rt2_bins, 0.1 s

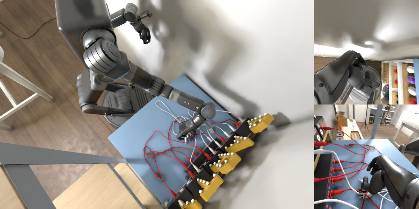R 292 -544 57, -7 -45 -89, -99 14 0, 10, tips 17 29 107, 17 65 108, 7 44 74, -10 40 66, -21 39 59. L 261 115 110, 3 -64 -77, -54 -66 53, 8, tips 18 -31 106, 18 -63 108, 7 -44 74, -10 -41 66, -21 -39 60. Base. Camera 77 -608 940, 13 33 -94, 95 -30 3

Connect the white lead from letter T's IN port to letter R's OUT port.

0 128 127 119 129 127 121 230 128 128 128 128 128 128 128 128 128 128 128 128 128 128 128 128 128 128 128 128 128 234 128 128 128 128 128 128 128 128 128 128 128 128 128 128 128 128 128 128
